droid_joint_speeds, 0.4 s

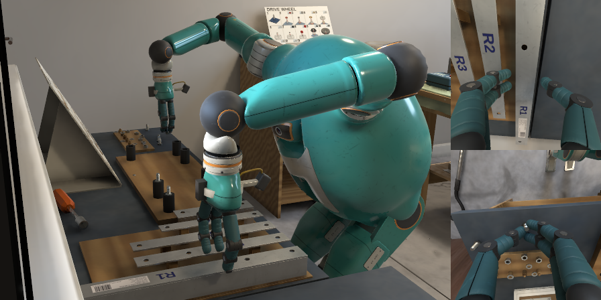R joints 131 120 -109 128 100 -79 -58, 354 -410 32, -3 5 -100, 2 100 5, 0, tips 0 -8 145, 12 9 147, -12 3 145. L joints 136 96 -118 84 -68 77 99, 522 483 63, 1 -3 -100, 0 100 -3, 48, tips 0 33 145, 12 -32 147, -12 -32 146. Torso joints 355. Base. Camera 830 1262 504, -36 -88 -30, -93 37 1

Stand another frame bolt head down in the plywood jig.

[0.10, -0.55, 0.34, 0.30, 0.22, -0.04, 0.98, 1.00, 0.000, 0.000, 0.000, 0.000, 0.000, 0.000, 0.000, 0.000, 0.000, 0.00, 0.00, 0.00, 0.00, 0.00, 0.00, 0.00, 0.62, 0.000, 0.000, 0.000, 0.000, 0.000, 0.000, 0.000, 0.000, 0.000, 0.000, 0.000, 0.000, 0.000]
